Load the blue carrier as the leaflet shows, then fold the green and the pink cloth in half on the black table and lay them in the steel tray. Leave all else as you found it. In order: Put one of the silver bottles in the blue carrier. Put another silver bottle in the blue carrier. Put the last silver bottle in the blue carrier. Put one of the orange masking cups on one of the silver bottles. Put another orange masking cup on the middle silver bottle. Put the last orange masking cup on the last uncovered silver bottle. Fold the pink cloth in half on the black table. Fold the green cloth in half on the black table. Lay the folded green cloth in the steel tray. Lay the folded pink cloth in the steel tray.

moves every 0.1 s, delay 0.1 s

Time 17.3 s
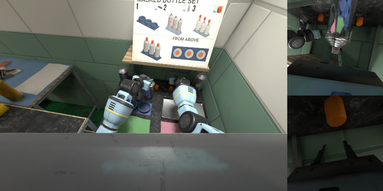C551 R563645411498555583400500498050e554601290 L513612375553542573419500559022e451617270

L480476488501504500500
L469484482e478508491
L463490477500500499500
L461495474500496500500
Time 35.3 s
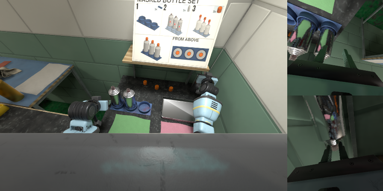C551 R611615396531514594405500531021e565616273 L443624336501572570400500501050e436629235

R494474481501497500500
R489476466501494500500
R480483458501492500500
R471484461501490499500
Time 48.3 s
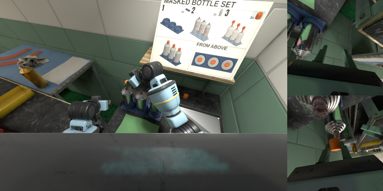C551 R475605356437570534453501412032e546608282 L443624336501572569400500501050e436629236

R494501498e506497506
R500503500e506500502
R501502501
hold
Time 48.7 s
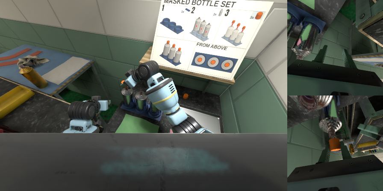C551 R471605356436570532456501410032e547605285 L443624336501572570400500501050e436629235

hold
hold
hold
R502500499
R504501498
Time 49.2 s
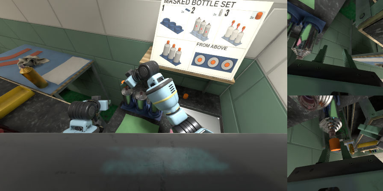C551 R471605356436570532456501410032e547605285 L443624337501572570400500501050e436629236

R505501498
R505501499
R504502499
R502504500
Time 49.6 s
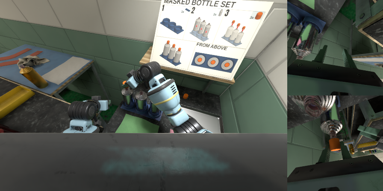C551 R473606355436570532456500410032e548606284 L443624337501572570400500501050e436629236

R500505500
R500506500
R500506500
R500506500
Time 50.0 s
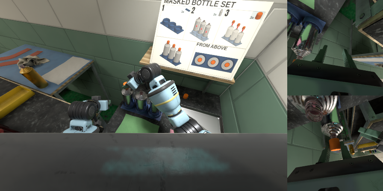C551 R474608355436570532456501410032e549607283 L443624337501572570400500501050e436629236

R500506500
R500506500
R500505500
R500505500
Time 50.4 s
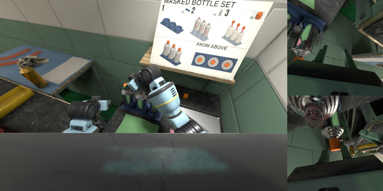C551 R474611355436570532456501410032e549608282 L443624337501572570400500501050e436629236

R500505500
R500500500
hold
hold
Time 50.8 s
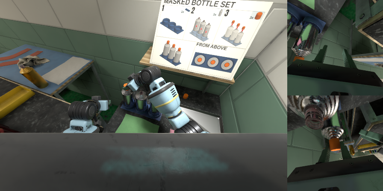C551 R474611355436570532456500410032e549608282 L443624337501572569400500501050e436629236

hold
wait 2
R500500500500500500520
hold
hold
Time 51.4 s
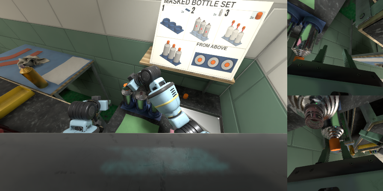C551 R474611355436570532456501410040e549608282 L443624337501572570400500501050e436629236

hold
R501496500
R505483498
R511473497500501500506
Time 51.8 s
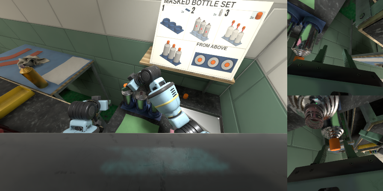C551 R474610355436570532456500410052e549608282 L443624337501572570400500501050e436629236

R521478500500504501500
R531493505500509501500
R540510511500514501500
R544521514500517501500
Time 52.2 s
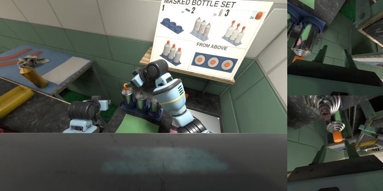C551 R483602355438569537450500414058e553608283 L443624337501572570400500501050e436629236

R545524516501517501500
R545522518502517501500
R545521519502517501500
R545521519502518502500e510511482
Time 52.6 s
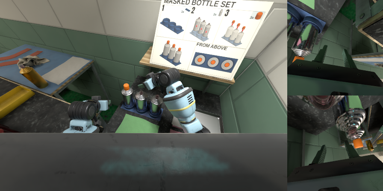C551 R502612362448568552429500429058e562615276 L443624337501572570400500501050e436629236

R545522518503518502500
R545524517503518502500
R546526516501518501500
R545527513499518500500
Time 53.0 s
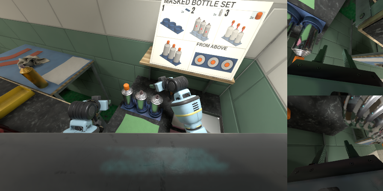C551 R522621370462564567413500451058e567619268 L443624337501572570400500501050e436629236

R543529510498518499500
R542531509497518499500
R541532507497518499500
R539531505497518499500
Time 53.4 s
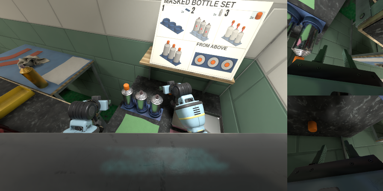C551 R541634375481566573403499476058e568621264 L443624337501572570400500501050e436629236

R533527504497515499500
R525521503498511500500
R513512504499506500500
R504506503
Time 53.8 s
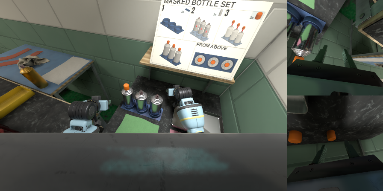C551 R556646377498569572400499498058e567622262 L443624337501572570400500501050e436629236

R500502503
R500502502
hold
hold
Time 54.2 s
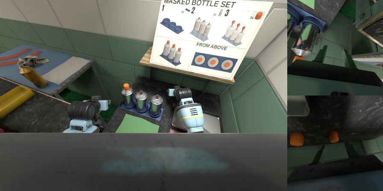C551 R557648378499570572400499500058e567622263 L443624337501572570400500501050e436629236

R500501500
R500508504
R501516509
R501518510
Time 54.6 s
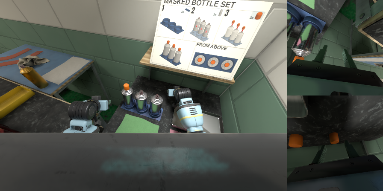C551 R557650380499570572400500500058e567621264 L443624337501572570400500501050e436629236

R501516509500501499492
R500512508
R500508507
hold
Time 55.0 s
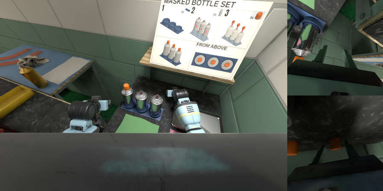C551 R557657384501570572400500501058e566620267 L443624337501572570400500501050e436629236

hold
hold
R500500500500500500478
hold
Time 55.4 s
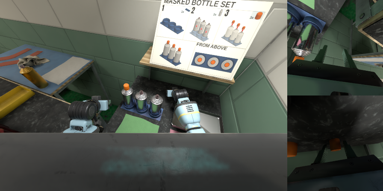C551 R557657384501570572400500501043e566619268 L443624337501572570400500501050e436629236

hold
hold
R499498500
R499486500
R497474498
